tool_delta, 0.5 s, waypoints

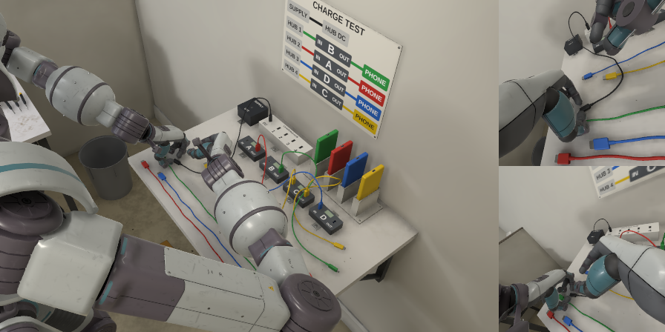R -157 954 974, -68 55 49, 61 5 79, 11, tips 21 36 153, 24 80 155, 9 55 93. L -249 1077 1042, 0 100 0, -61 0 -79, 7, tips 24 -39 133, 27 -78 135, 8 -54 93. Base. Camera 1882, 0 73 69, 100 0 0

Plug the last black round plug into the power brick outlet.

R500498500500500500501t500499500i499500499m500500500 L500500504500500500500t500500500i500500500m500499500 B499500500
